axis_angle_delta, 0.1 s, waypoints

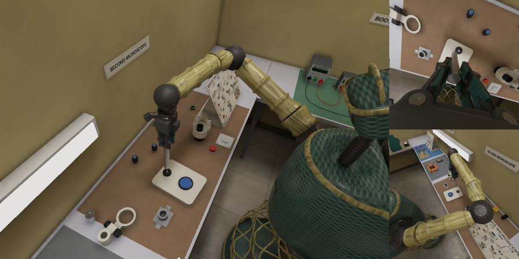R 677 13 295, 1 0 -100, -11 -99 0, 22. Base. Camera 445 590 1020, 14 -68 -72, -96 -28 7

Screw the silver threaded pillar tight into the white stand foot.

position: 0.3 -0.7 -0.7; rotation: 0.00 0.00 1.00 8.3; gripper: 1.3
base: 0.0 0.0 0.0
